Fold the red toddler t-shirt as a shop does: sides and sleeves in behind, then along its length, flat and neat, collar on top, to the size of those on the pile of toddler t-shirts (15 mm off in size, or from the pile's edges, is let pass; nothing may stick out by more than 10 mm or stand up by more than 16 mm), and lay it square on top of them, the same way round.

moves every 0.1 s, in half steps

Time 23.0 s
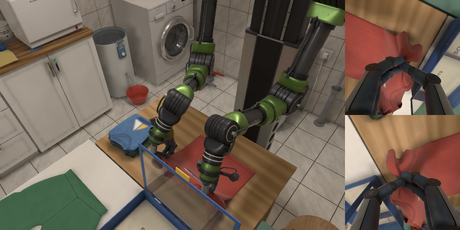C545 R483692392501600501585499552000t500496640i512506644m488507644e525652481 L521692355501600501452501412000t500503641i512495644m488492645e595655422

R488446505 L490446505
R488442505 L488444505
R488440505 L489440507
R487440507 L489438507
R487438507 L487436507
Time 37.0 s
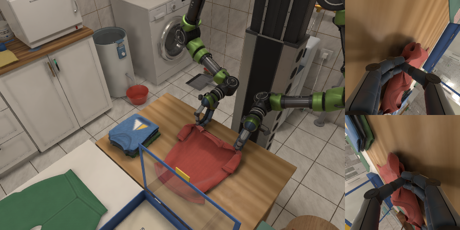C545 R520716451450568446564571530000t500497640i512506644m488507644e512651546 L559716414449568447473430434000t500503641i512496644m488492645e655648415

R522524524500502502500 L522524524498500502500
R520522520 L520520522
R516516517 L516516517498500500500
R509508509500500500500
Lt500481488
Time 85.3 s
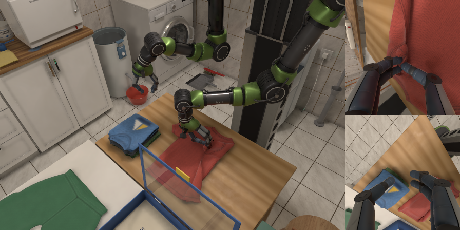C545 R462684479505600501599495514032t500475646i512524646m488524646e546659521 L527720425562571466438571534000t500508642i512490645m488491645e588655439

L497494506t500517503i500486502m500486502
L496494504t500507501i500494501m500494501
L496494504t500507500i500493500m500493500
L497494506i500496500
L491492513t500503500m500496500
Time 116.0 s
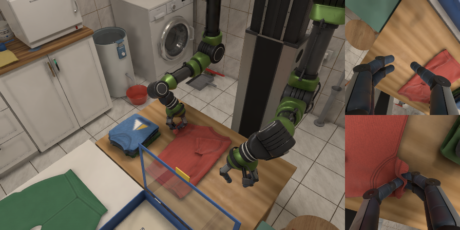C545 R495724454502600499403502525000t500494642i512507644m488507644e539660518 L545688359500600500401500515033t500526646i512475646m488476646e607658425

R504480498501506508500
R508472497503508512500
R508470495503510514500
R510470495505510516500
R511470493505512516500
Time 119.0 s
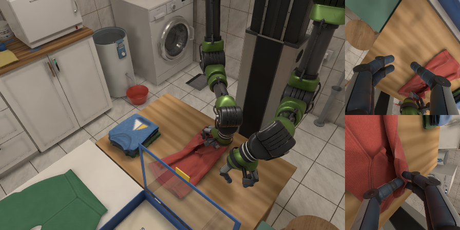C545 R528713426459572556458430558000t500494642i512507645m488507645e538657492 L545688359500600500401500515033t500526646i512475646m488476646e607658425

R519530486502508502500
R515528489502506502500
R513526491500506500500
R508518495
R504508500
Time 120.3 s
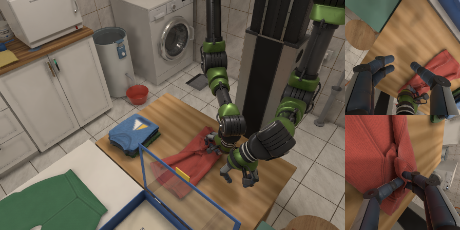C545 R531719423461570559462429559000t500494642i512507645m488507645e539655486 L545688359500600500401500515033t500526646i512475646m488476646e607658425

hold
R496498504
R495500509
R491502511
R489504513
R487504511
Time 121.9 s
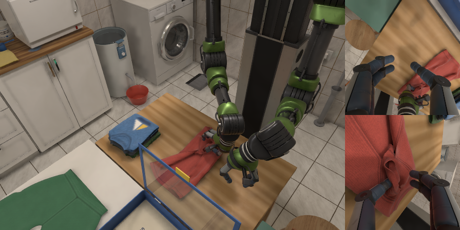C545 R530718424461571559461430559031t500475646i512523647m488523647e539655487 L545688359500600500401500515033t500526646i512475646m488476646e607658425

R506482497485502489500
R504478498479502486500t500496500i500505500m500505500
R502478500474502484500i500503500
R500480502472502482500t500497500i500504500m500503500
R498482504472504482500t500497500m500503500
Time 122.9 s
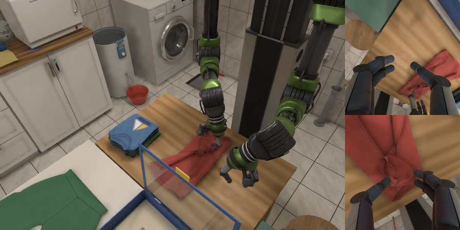C545 R529711424486596524451472583048t500467646i512532647m488532647e536660510 L545688359500600500401500515033t500526646i512475646m488476646e607658425

R485490515466506481500t500498500i500502500m500502500
R485492515466506481500
R485494515468504481500t500498500i500502500m500502500
R489498515468504483500
R489500515468504483500t500498500m500502500
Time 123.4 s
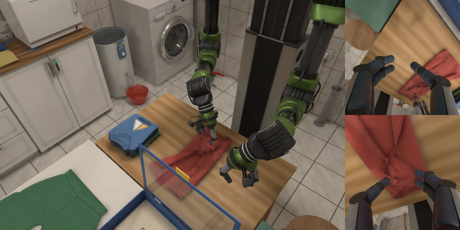C545 R526710427501600499453501588052t500465646i512534647m488534647e539659525 L545688359500600500401500515033t500526646i512475646m488476646e607658425

R491500515468504483500i500501500
R493502515468504485500
R495502514468504485500
R495504514471504487500t500499500i500501500m500501500
R495504513473504486500
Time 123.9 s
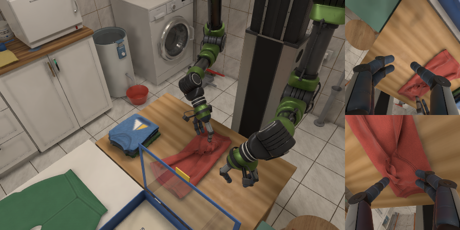C545 R525710429512596476457527586054t500463646i512535647m488535647e546657536 L545688359500600500401500515033t500526646i512475646m488476646e607658425

R495506511475502488500
R497504508483502492500i500501500
R498502504
hold
hold
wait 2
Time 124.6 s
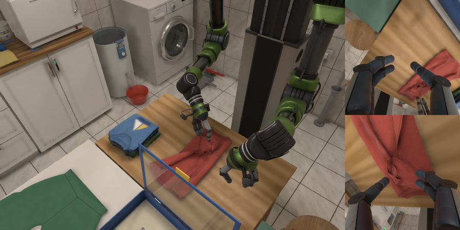C545 R524711430516593467460537584055t500463646i512536647m488535647e549656538 L545688359500600500401500515033t500526646i512475646m488476646e607658425

R502500502
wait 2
R506506497500498500500
R512512495
R513514491500496500500
R515516491500496500500
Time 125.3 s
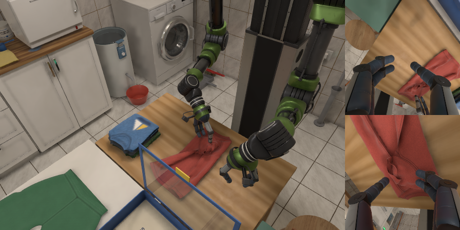C545 R526713429517593467458537583055t500463646i512536647m488535647e548656538 L545688359500600500401500515033t500526646i512475646m488476646e607658425

R515516489
R517514488498496500500
R519512486
R519512484
R518510482500500500500
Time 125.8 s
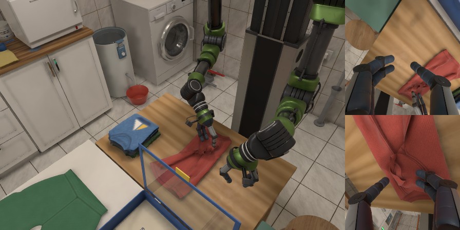C545 R530716425518593467456537582055t500463646i512536647m488535647e546657537 L545688359500600500401500515033t500526646i512475646m488476646e607658425

R518510482
R518506480
R520504478
R520502476
R520500476
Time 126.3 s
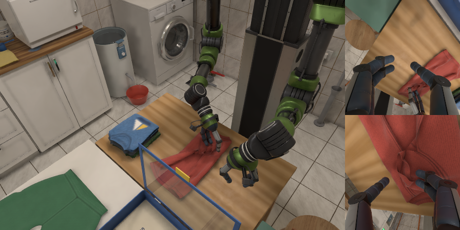C545 R534718420517593467456537582055t500463646i512536647m488535647e543658534 L545688359500600500401500515033t500526646i512475646m488476646e607658425

R518498476
R518498476
R518498476
R520500478
R520498478
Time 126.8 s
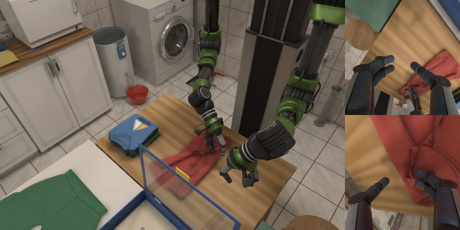C545 R538718414517593467456537582055t500463646i512536647m488535647e540658531 L545688359500600500401500515033t500526646i512475646m488476646e607658425

R518498476
R518496478
R516494480
R510488483
R503482488
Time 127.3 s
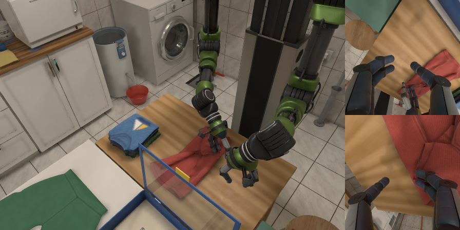C545 R541716410517593467456537582055t500463646i512536647m488535647e539659527 L545688359500600500401500515033t500526646i512475646m488476646e607658425

R497478492
R496476496
R498476498
R496474498
R482472500500498500500
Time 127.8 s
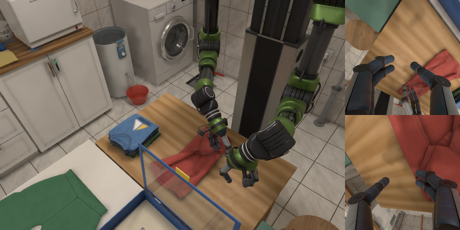C545 R540711408518593467456537582055t500463646i512536647m488535647e539659526 L545688359500600500401500515033t500526646i512475646m488476646e607658425

R466472499
R452468500500496500500
R442466499
R432466500500496500500
R424470503
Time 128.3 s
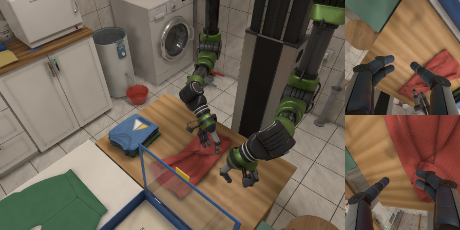C545 R528704408519593468454538581055t500463646i512536647m488535647e539659522 L545688359500600500401500515033t500526646i512475646m488476646e607658425

R416478504
R412486504500498502500
R408494507
R408498507500496502500
R408502509
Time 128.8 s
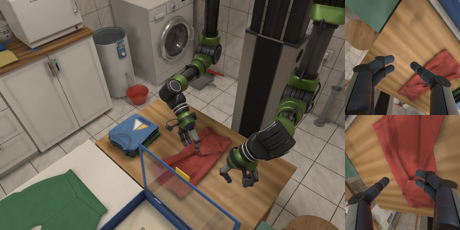C545 R508702409519593468453537580055t500463646i512536647m488535647e536660515 L545688359500600500401500515033t500526646i512475646m488476646e607658425

R414502508
R419502510
R425502511
R433504510
R443504509
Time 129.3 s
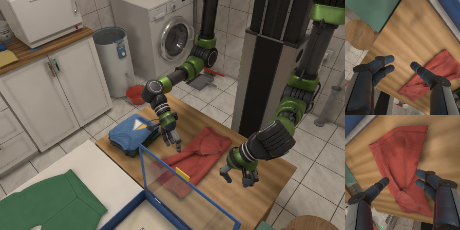C545 R490703411519593468452537580055t500463646i512536647m488535647e530659508 L545688359500600500401500515033t500526646i512475646m488476646e607658425

R464502505
R484500503
hold
hold
hold
R503508506500502500500
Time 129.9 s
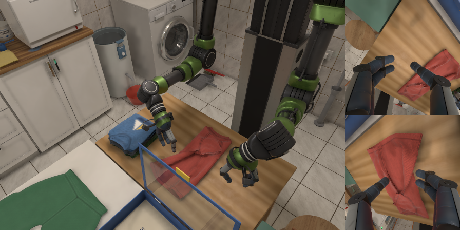C545 R487704411519593468452537580055t500463646i512536647m488535647e528659506 L545688359500600500401500515033t500526646i512475646m488476646e607658425

R503518510500506500500
R505528514500510500500
R505534516500512500500
R505540514500510500500
R507544509500508500500
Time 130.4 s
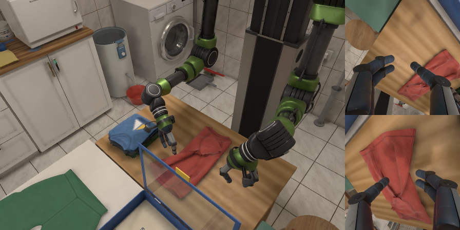C545 R488711414517593467458537583055t500463646i512536647m488535647e531659509 L545688359500600500401500515033t500526646i512475646m488476646e607658425

R510544503
R512542497
R513534493
R513526491
R513514489
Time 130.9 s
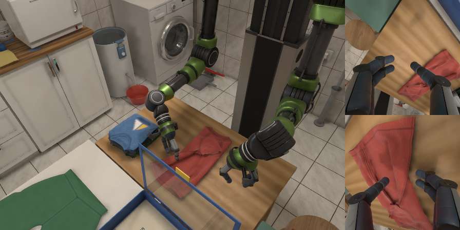C545 R490719412516593467459537584055t500463646i512536647m488535647e531659509 L545688359500600500401500515033t500526646i512475646m488476646e607658425

R515504487
R515498485
R515496485
R514496483
R514496481
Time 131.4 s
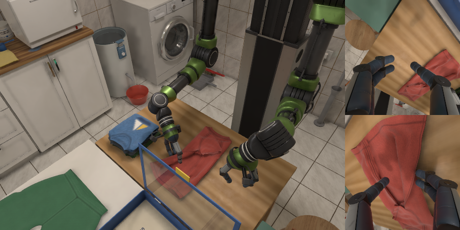C545 R494719408516593467459537584055t500463646i512536647m488535647e531659508 L545688359500600500401500515033t500526646i512475646m488476646e607658425

R512494479
R510494477
R506494475
R502494474
R498494474
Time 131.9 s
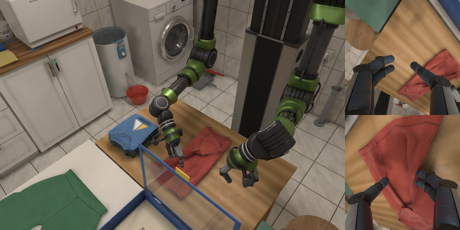C545 R495718403516593467459537584055t500463646i512536647m488535647e529659505 L545688359500600500401500515033t500526646i512475646m488476646e607658425

R498496476
R494496476
R492498477
R490498477500498500500
R490498477
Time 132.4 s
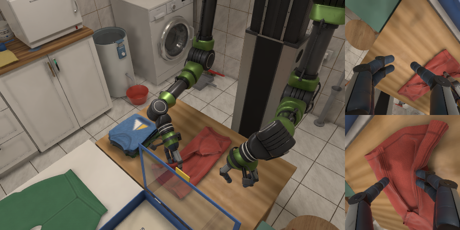C545 R493718397517593467459537583055t500463646i512536647m488535647e526658500 L545688359500600500401500515033t500526646i512475646m488476646e607658425

R488498481500496500500
R488498481
R486498483498496500500
R489500485
R491498491
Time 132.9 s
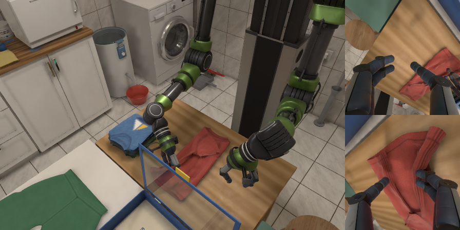C545 R490718393517593467457537582055t500463646i512536647m488535647e522656495 L545688359500600500401500515033t500526646i512475646m488476646e607658425

hold
hold
hold
R495490507
R489482513
R480480518
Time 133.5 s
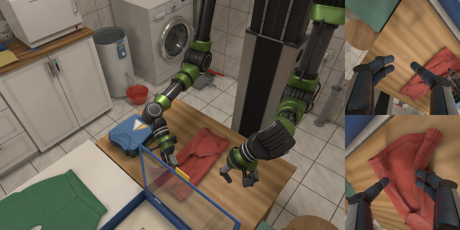C545 R489716393517593467457537582055t500463646i512536647m488535647e522656495 L545688359500600500401500515033t500526646i512475646m488476646e608658425

R474482521500498502500
R468486523498498502500
R462490524496498504500
R460492524494498505500
R458494522494498505500
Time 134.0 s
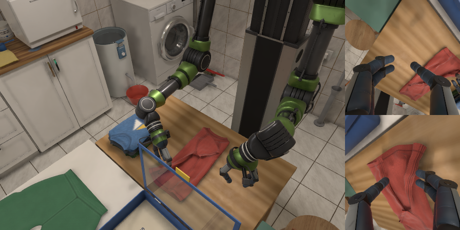C545 R482714398516592465455538581055t500463646i512536647m488535647e521656497 L545688359500600500401500515033t500526646i512475646m488476646e607658425

R455498518494496505500
R455504514495496507500
R455510508495496507500
R458514502495496507500
R465518495496496504500
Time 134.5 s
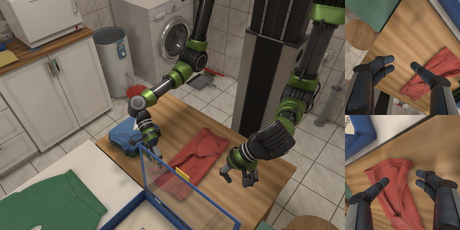C545 R471715400513591462451540578055t500463646i512536647m488535647e516655495 L545688359500600500401500515033t500526646i512475646m488476646e607658425

R473522488498494504500
R482524484
R492522481
R502514482500498500500
R511506485
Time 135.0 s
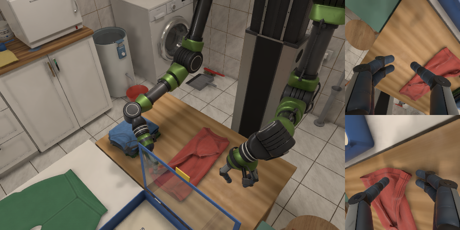C545 R468720396513591461448539576055t500463646i512536647m488535647e511652490 L545688359500600500401500515033t500526646i512475646m488476646e608658425

R515500487
R517498484
R517498484
R519496484
R521494484
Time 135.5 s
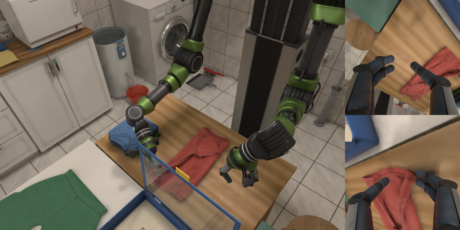C545 R471720393513591462448539576055t500463646i512536647m488535647e511652488 L545688359500600500401500515033t500526646i512475646m488476646e608658425

R521492484
R520488482
R520486482
R518484482
R517484484
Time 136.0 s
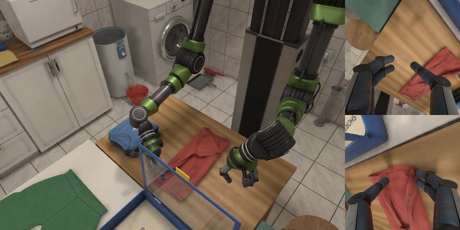C545 R475718389513591462448539576055t500463646i512536647m488535647e513652487 L545688359500600500401500515033t500526646i512475646m488476646e608658425

R519486484
R520490482
R520494482
R518494482
R519498484
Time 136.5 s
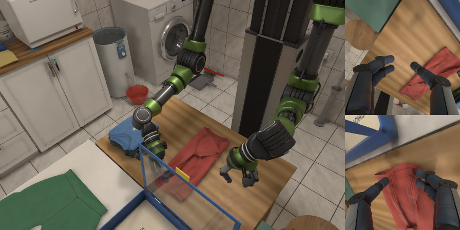C545 R479716384513591462448539576055t500463646i512536647m488535647e514652486 L545688359500600500401500515033t500526646i512475646m488476646e608658425

R519500486
R517500488
R515500489
R511500493
hold
